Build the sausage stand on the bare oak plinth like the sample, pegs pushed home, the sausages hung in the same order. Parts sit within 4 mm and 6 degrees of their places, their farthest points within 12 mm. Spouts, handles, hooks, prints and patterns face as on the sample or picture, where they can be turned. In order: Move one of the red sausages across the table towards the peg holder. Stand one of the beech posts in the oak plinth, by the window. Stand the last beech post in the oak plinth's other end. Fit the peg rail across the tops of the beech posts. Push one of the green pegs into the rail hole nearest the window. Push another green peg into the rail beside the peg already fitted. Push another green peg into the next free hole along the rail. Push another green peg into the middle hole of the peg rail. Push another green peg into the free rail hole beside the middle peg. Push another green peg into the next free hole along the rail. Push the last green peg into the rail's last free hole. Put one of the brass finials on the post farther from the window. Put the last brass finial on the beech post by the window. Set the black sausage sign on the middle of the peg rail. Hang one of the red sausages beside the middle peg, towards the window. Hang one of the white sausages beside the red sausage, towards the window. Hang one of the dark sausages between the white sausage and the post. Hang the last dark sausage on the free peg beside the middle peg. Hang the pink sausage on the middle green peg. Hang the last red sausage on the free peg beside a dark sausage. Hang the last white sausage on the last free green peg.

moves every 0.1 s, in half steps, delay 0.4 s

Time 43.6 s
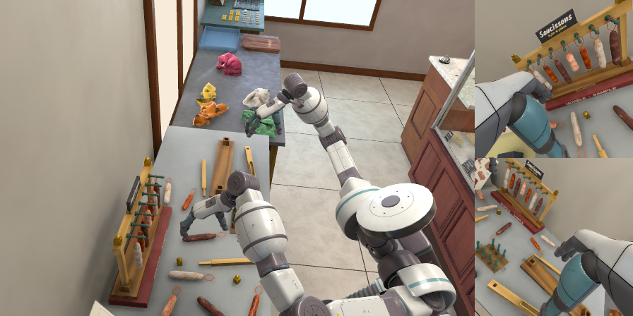C539 R549749606500600500402500481119t521486652i530630654m506630655e643778645 L492767478500600499598500519119t522514652i530370654m506370654e563746382

hold
R493502497t500503501i500497501m500496500
R480508491501504498500t500507501i500493501m500493500
R457516480504508497500t500510501i500490501m500490500
R433524469505510498500t500511500i500490500m500489500
R417532461506512496500t500510500i500490500m500489500
R411538459506514496500t500510500i500490500m500489500
R410540460505514498500t500511500i500489500m500489500
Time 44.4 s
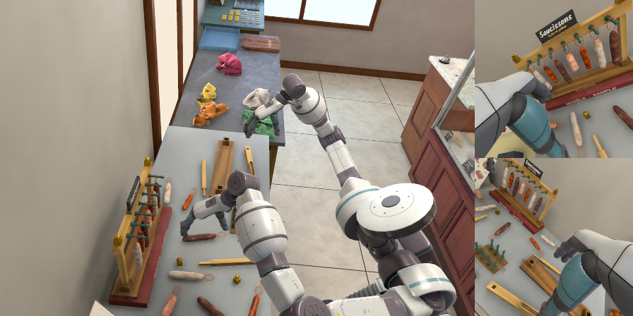C539 R547750605501600500402501483113t521491653i530624655m506625654e642778645 L492767478500600499598500519119t522514652i530370654m506370654e563746382

R411542463504514500500t500511500i500490500m500489500
R413546464504514500500t500512500i500490500m500489500
R412550466504512502500t500511500i500490500m500489500
R414556466501512503500t500510500i500489500m500489500
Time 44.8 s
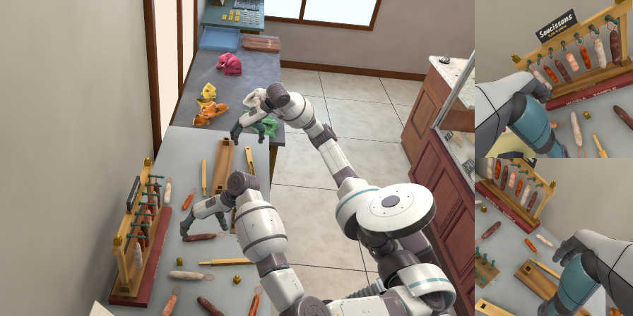C539 R529757597504600504400505492086t521504653i530611655m506611654e629775643 L492767478500600499598500519119t522514652i530370654m506370654e563746382

R417560470501512503500t500508500i500495500m500495500
R421562472501514503500t500502500i500495500m500496500
R422566473500514504500t500502500
R425570472497512505500i500496500
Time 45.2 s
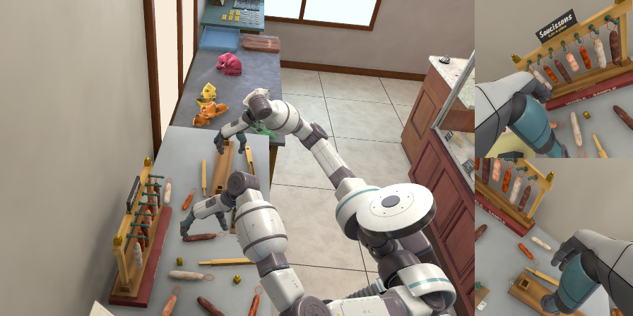C539 R511767590505600506400505501059t521518653i530598655m506597655e616773640 L492767478500600499598500519119t522514652i530370654m506370654e563746382

R428572475497512505500t500509499i500493499m500496499
R430574474497512505500t499500500i500500499m500499500
R430576474496512505500t500499500i500502500
R430576474496512505500m500502500
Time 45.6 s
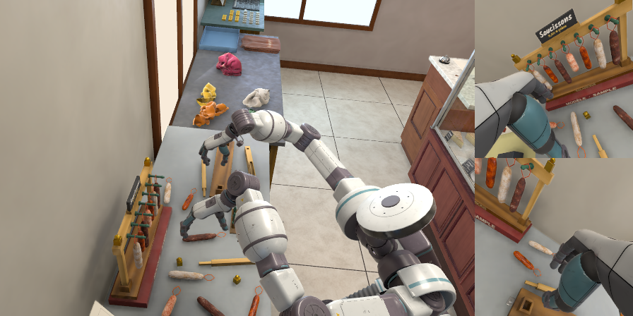C539 R494780584505600505401504511049t521523653i530592655m506592654e606773636 L492767478500600499598500519119t522514652i530370654m506370654e563746382

R432578475495512506500t500499500m500501500
R441576479497510505500e468504483
R455572483497508505500e477496487
R471556491498506504500e488494492
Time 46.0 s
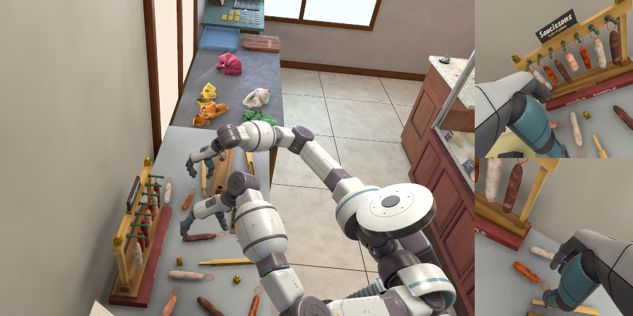C539 R479796578503600502402503520045t521525653i530590654m506591654e598774632 L492767478500600499598500519119t522514652i530370654m506370654e563746382

R488538497
R497520501
hold
R500502500
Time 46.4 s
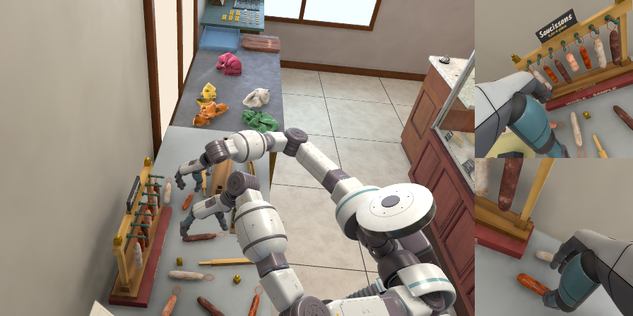C539 R468811573501600500404501526047t521524653i530591655m506591654e591775628 L492767478500600499598500519119t522514652i530370654m506370654e563746382

hold
hold
R500504500
R500508500
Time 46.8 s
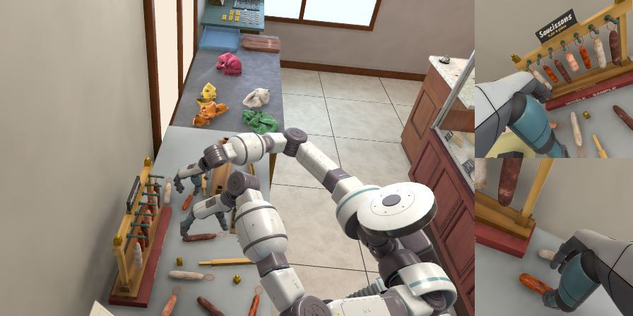C539 R467815573500600500404500527047t521524653i530591655m506591654e590775628 L492767478500600499598500519119t522514652i530370654m506370654e564746382

R500518500e502492501
R500528500e504492502
R500534500
R502540501i500499500
R500538500t500504500i500496500m500497500
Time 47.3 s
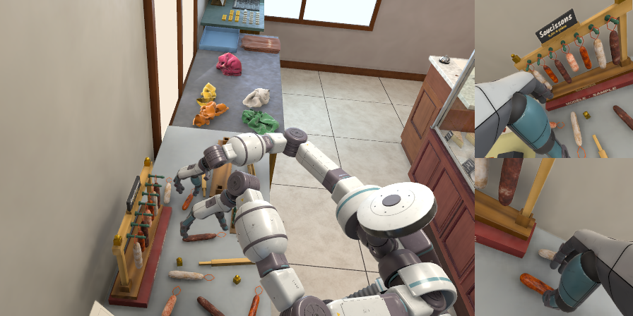C539 R467816573500600500404500527047t521524653i530591655m506591654e590775628 L492767478500600499598500519119t522514652i530370654m506370654e564746382

R501534498t500505500i500494500m500495500
R501524498i500494500
R500514500t500504500i500494500m500495500
Rt500503500i500494500m500495500
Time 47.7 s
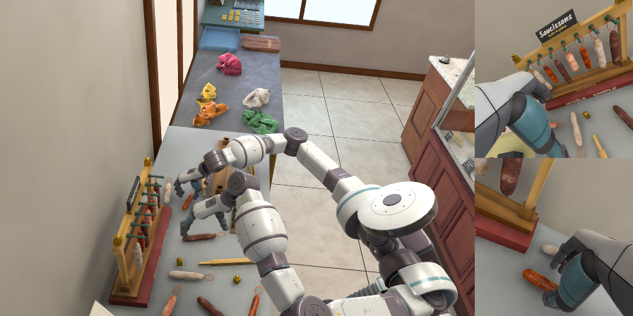C539 R467823573500600500404500527047t521524653i530591655m506591654e591774629 L492767478500600499598500519119t522514652i530370654m506370654e564745382

R500502500t500504500i500494500
Rt500504500i500494500m500495500
Rt500504500i500494500m500495500
Rt500504500i500494500m500495500
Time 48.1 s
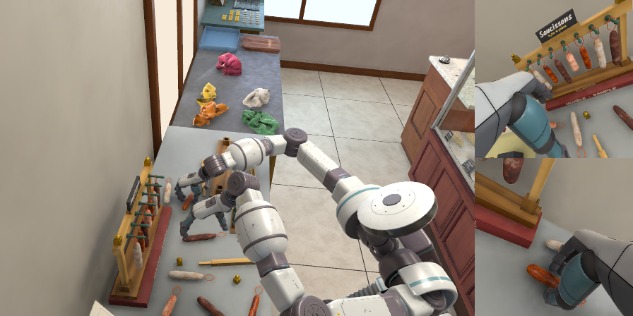C539 R467828573500600500404500527036t521529653i530584655m506586654e591775629 L492767478500600499598500519119t522514652i530370654m506370654e564745382

Rt500504500i500494500m500495500
Rt500499500i500499499m500495500
Rt500499500i500500499m500495500
R500500500m500495500
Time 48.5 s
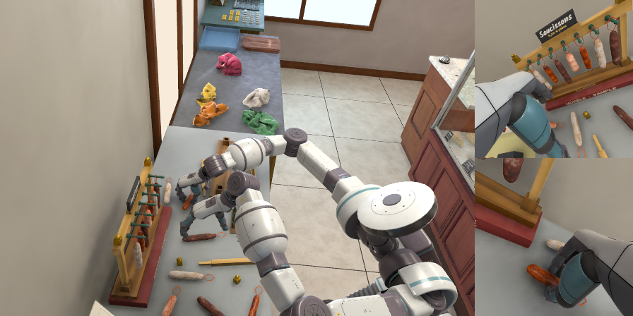C539 R467828573500600500404500527025t522534653i530577655m506580654e591775629 L492767478500600499598500519119t522514652i530370654m506370654e564745382

Rt500506499i500496500m500501500
Rt501511498i500493499m500500499
R500494500t501514497i500491498m500499499
R500486500m500497498
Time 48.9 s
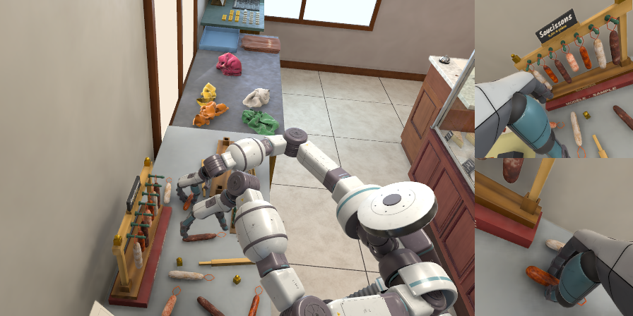C539 R467828573500600500404500527021t521533654i530575655m506575654e591775629 L492767478500600499598500519119t522514652i530370654m506370654e564745382

R500472500i500491497m500496498
R503456499500498500500
R507452494500492500500
R511460490500486500500
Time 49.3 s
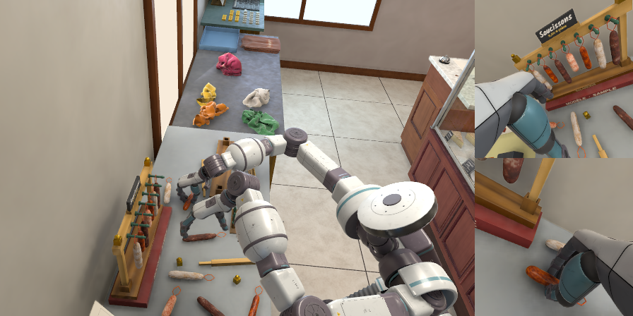C539 R467828573500600500404500527018t521535653i530573655m506575655e591775629 L492767478500600499598500519119t522514652i530370654m506370654e564745382

R518478484500476500500
R524492478500468500500
R527500475500464500500
R530502474498462499500
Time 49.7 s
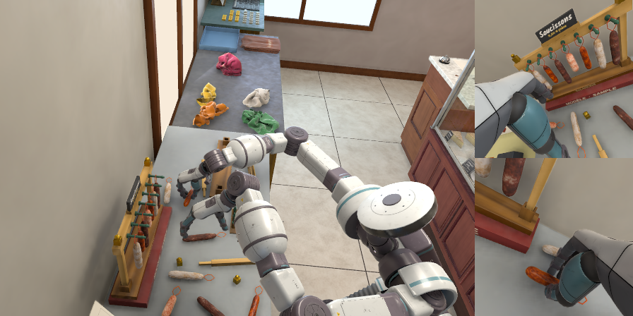C539 R468820573500600500403500525017t521536653i530573655m506574654e592773629 L492767478500600499598500519119t522514652i530370654m506370654e564745382

R530502474498460499500
R531502472498462499500
R529502472500462500500
R528502473500462500500
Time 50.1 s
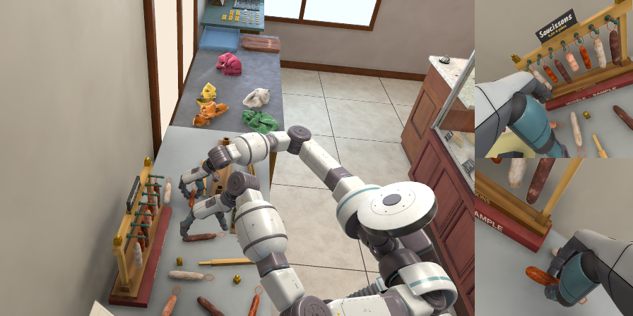C539 R472817568500600501400500504017t521536653i530573655m506574654e596773631 L492767478500600499598500519119t522514652i530370654m506370654e564745382

R528502473498462499500e511510505
R530502474499462497500
R530502474499460497500
R528500473498460499500
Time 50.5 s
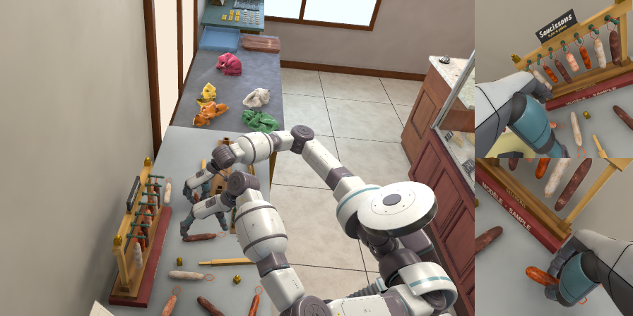C539 R478818563500600500402500479017t521536653i530573655m506574654e600773633 L492767478500600499598500519119t522514652i530370654m506370654e564745382

R529502472498462499500
R529502472501462498500
R528504473501462498500
R527506475498464499500
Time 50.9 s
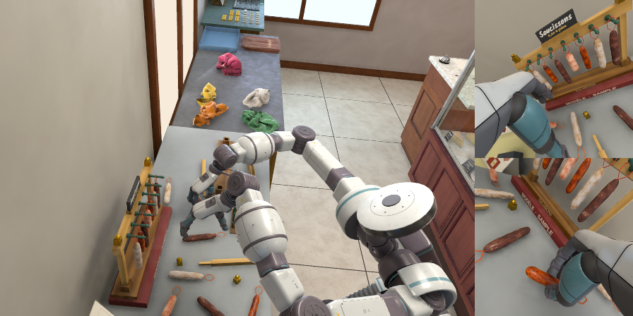C539 R484818558500600501412500452017t521536653i530573655m506574654e601775634 L492767478500600499598500519119t522514652i530370654m506370654e564746382

R523514480498470499500
R516524485499478497500
R509528491501488498500
R504526497
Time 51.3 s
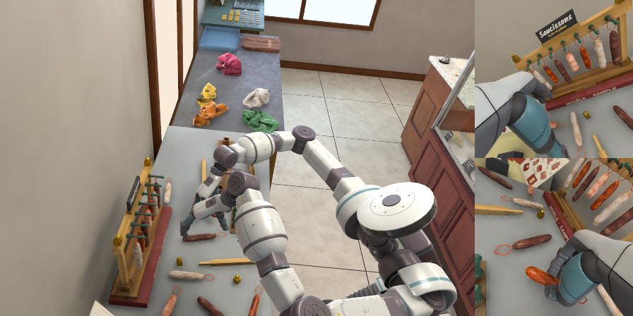C539 R490819552500600501429501430017t521536653i530573655m506574654e601775634 L492767478500600499598500519119t522514652i530370654m506370654e564746382

R503516499498498499500
hold
R500500500
hold
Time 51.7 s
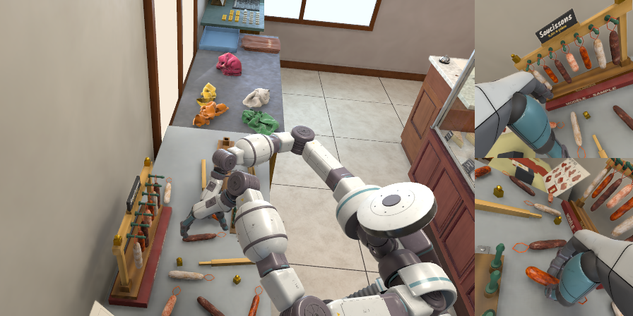C539 R495822548500600500444500417017t521536653i530573655m506574654e600775634 L492767478500600499598500519119t522514652i530370654m506370654e564746382

hold
R500502500
R500504500
R500508500
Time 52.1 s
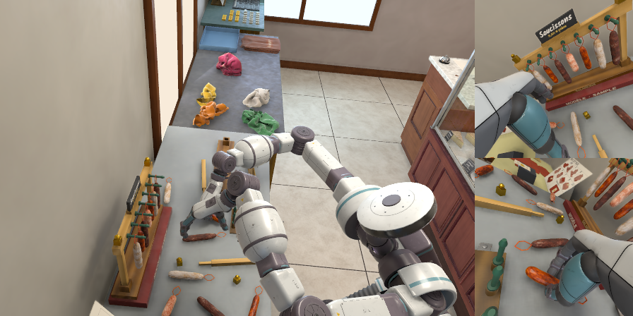C539 R495825547500600500445500416017t521536653i530573655m506574654e601776634 L492767478500600499598500519119t522514652i530370654m506370654e564746382

R500512500
R500512500
R500508500
R500504500
hold
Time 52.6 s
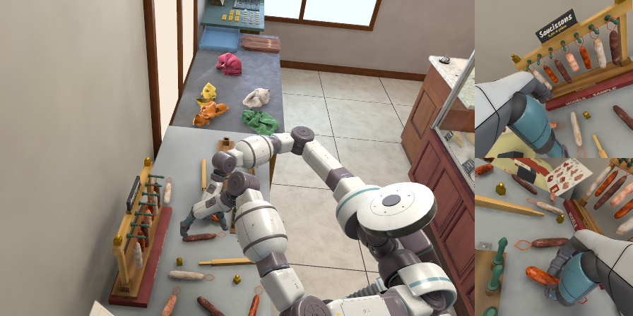C539 R495826547501600500445500416017t521536653i530573655m506574654e600776634 L492767478500600499598500519119t522514652i530370654m506370654e564746382

hold
Rt502511497m500497499
Rt501505499i499496499m500499500
R500498500t500499500i500501500m500501500
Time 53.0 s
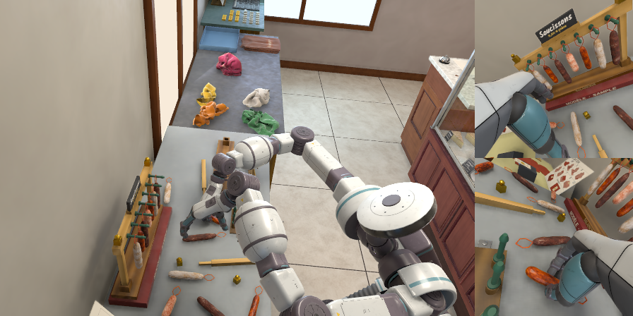C539 R495828547501600500445500416017t521536653i530573655m506574654e601776634 L492767478500600499598500519119t522514652i530370654m506370654e564746382

hold
Rt500499500
Ri500501500m500501500
R500498500t500499500i500501500m500502500
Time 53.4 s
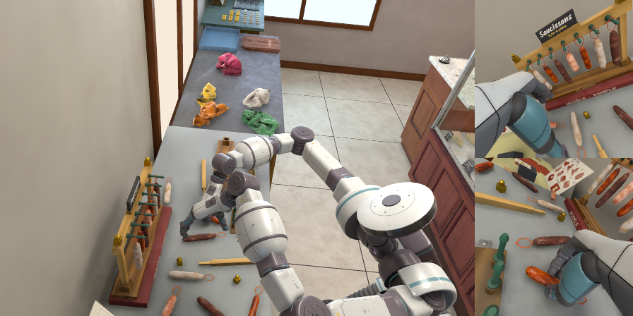C539 R495828547501600500445500416018t521535653i530573655m506575654e601776634 L492767478500600499598500519119t522514652i530370654m506370654e564746382

R500490500t500495500i500506500m500506500
R500478500t500492500i500512500m500510500
R502456501t500495500
R503436504
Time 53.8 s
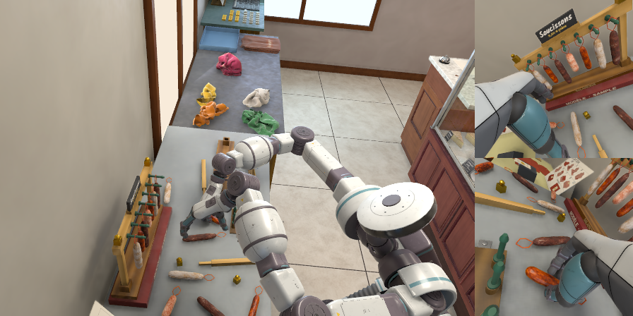C539 R495828547501600500445500416021t521534653i530575655m506576654e601776634 L492767478500600499598500519119t522514652i530370654m506370654e564746382

R506418507t501502500
R510406511
R514398513
R513396515
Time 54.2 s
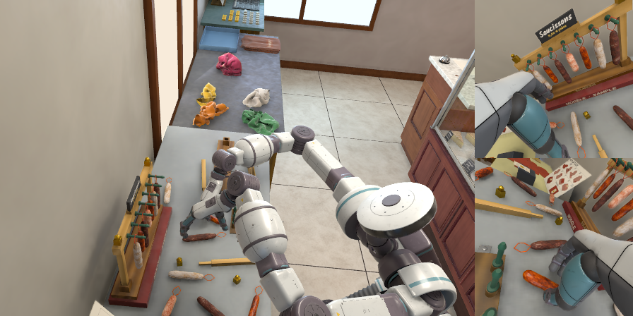C539 R495821548500600500445500416038t521527653i530586655m506585654e601775634 L492767478500600499598500519119t522514652i530370654m506370654e564746382

R511394514
R511394514
R513396515e488480492
R513396515e485482491
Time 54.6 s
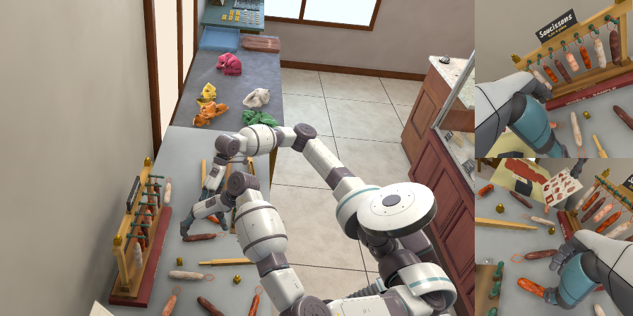C539 R497804550500600500445500416037t521529653i530587655m506586654e601771634 L492767478500600499598500519119t522514652i530370654m506370654e564746382

R513396515
R512394517
R513398515
R512406512
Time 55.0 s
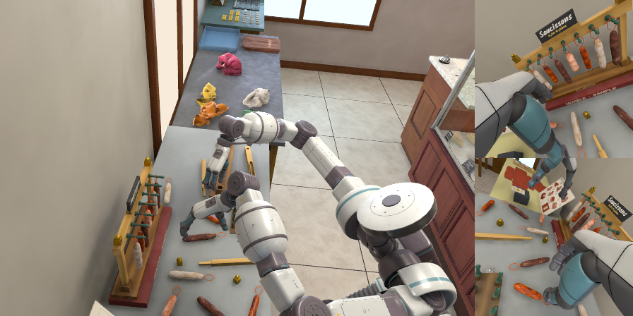C539 R500779553500600500445500416037t522529653i530587655m506586654e600766633 L492767478500600499598500519119t522514652i530370654m506370654e564746382

R508430511
R504456506
R501480503
hold
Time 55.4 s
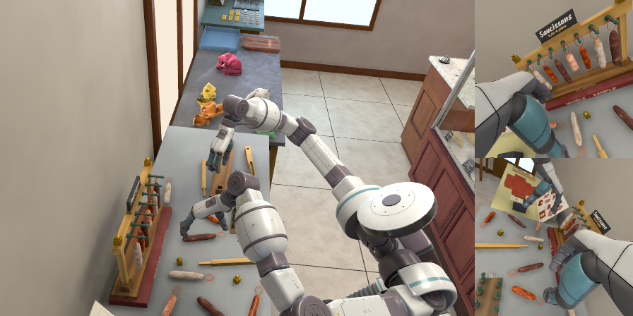C539 R503757556500600500445500416037t522529653i530587655m506586654e597760630 L492767478500600499598500519119t522514652i530370654m506370654e564745382

hold
hold
hold
B500499500
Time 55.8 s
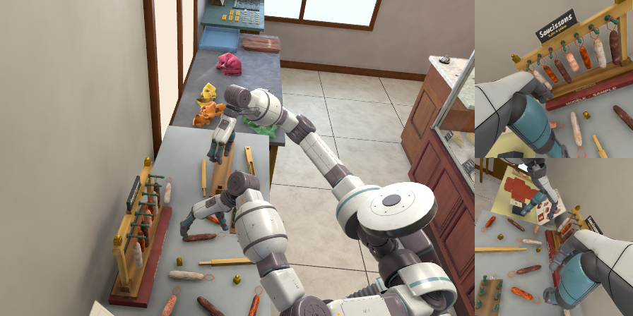C539 R503748558500600500445500416037t522529653i530587655m506586654e595756629 L492767478500600499598500519119t522514652i530370654m506370654e564745382

B499496499
B498493498
B497490497
B497487496
B496485495
B495482495
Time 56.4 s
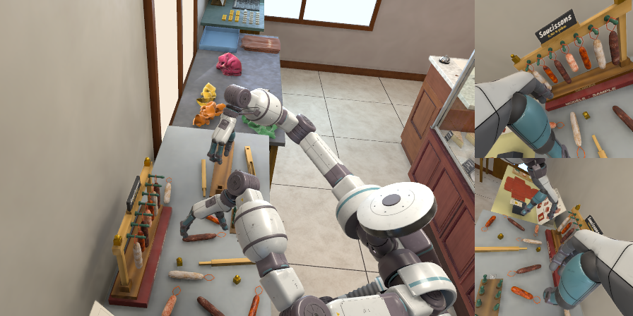C539 R503748558500600500445501416037t522529653i530587655m506586654e595756629 L492767478500600500598500519119t522514652i530370654m506370654e564745382

B495480494
B494477494
B493475493
B493473492
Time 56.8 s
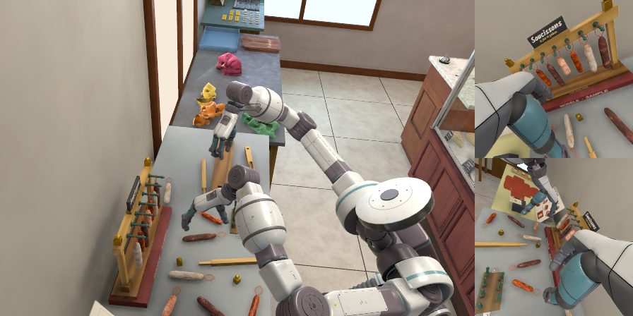C539 R505748566500600500444500417037t522529653i530587655m506586654e597756635 L492767486500600500598500518119t522514652i530370654m506370654e563745389

B492471491
B491469491
B491467491
B491465490
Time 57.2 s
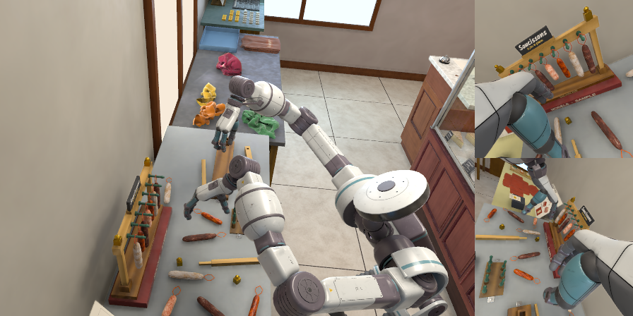C539 R508748581500600500443500418037t522529653i530587655m506586654e601756647 L493767501500600499599500516119t522514652i530370654m506370654e562745401

B491464489
B490463489
B489462489
B489460489
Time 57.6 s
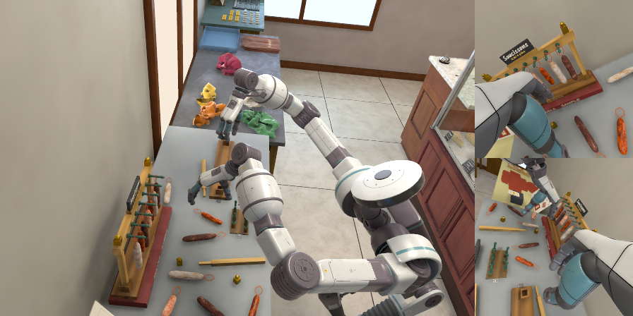C539 R512748599500600500440500420037t522529653i530587655m506586654e607756662 L495767520500600499599500513119t522514652i530370654m506370654e561745418

B489460488
B489460488
B489459488
B489459488
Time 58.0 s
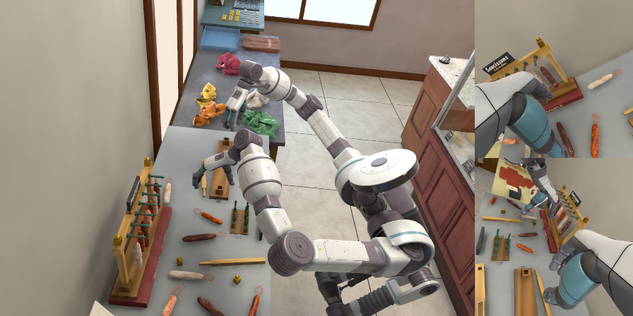C539 R516748619501600500438500421037t522529653i530587655m506586654e614756681 L497767540500600499599500510119t522514652i530370654m506370654e561745438

B489459488
B489460488
B489460488
B489461488
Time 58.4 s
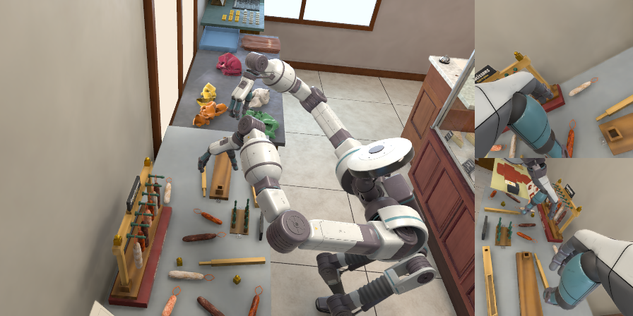C539 R523748642500600500435500424037t522529653i530587655m506586654e623756701 L501767565500600499600500507119t522514652i530370654m506370654e561745460

B490462489
B490463490
B490464490
B491465490
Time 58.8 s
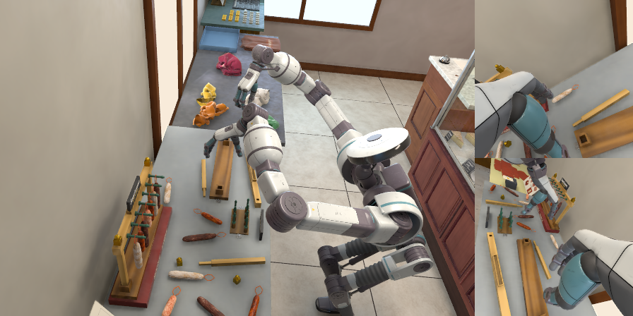C539 R530748666500600500433500426037t522529653i530587655m506586654e632756721 L506767589500600499600500503119t522514652i530370654m506370654e562745482

B492467490
B492469491
B492471491
B492473492
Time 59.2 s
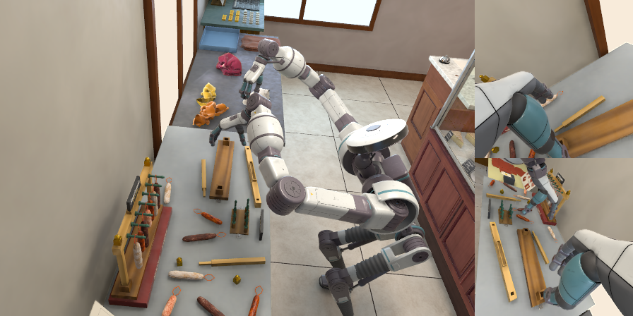C539 R538748689500600500430500428037t522529653i530587655m506586654e641756739 L512767614500600499600500500119t522514652i530370654m506370654e563745503

B493475493
B494477494
B495479494
B495482494
